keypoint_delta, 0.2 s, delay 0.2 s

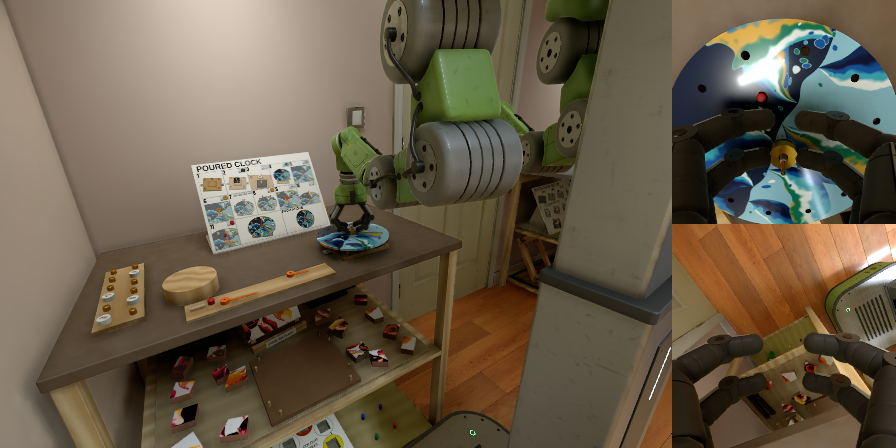R 508 286 1004, 0 100 0, 1 0 -100, 30, tips 18 -23 131, 18 23 131, -18 23 131, -18 -23 131. L 28 329 845, -1 100 7, 99 0 12, 14, tips 18 15 130, 18 -15 130, -18 -18 132, -18 18 132. Base. Camera 1211, -2 34 94, 100 5 0

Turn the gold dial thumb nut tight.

R500500500500500500500500500t500500500i500500500m500500500r500500500 L508501498508499468515499524t500500501i500499500m500504498r500495499 B500500500
